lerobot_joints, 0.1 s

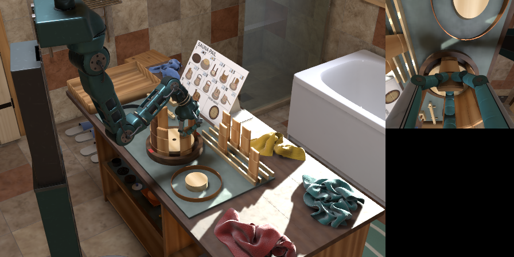R joints -24 8 113 -18 -89 -145, 436 136 997, -5 10 -99, -97 24 7, 11, tips 0 -12 150, 11 6 150, -15 8 152. Torso joints 825. Base. Camera -20 -1516 2184, 23 79 -56, 96 -29 -1
{"j1.pos": -23.7, "j2.pos": 8.2, "j3.pos": 112.7, "j4.pos": -18.1, "j5.pos": -88.9, "j6.pos": -145.5, "grip.pos": 7, "thumb_x.pos": 0.0, "thumb_y.pos": -12.0, "thumb_z.pos": 150.4, "index_x.pos": 10.9, "index_y.pos": 6.3, "index_z.pos": 150.3, "middle_x.pos": -14.5, "middle_y.pos": 8.4, "middle_z.pos": 151.9, "t1.pos": 824.8, "forward.pos": 0.0, "left.pos": 0.0, "turn_left.pos": 0.0}

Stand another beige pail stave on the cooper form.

{"j1.pos": -23.6, "j2.pos": 8.2, "j3.pos": 112.5, "j4.pos": -18.0, "j5.pos": -88.7, "j6.pos": -145.4, "grip.pos": 0, "thumb_x.pos": 0.0, "thumb_y.pos": -11.9, "thumb_z.pos": 149.9, "index_x.pos": 10.4, "index_y.pos": 6.8, "index_z.pos": 150.0, "middle_x.pos": -13.0, "middle_y.pos": 6.9, "middle_z.pos": 150.8, "t1.pos": 824.7, "forward.pos": 0.0, "left.pos": 0.0, "turn_left.pos": 0.0}
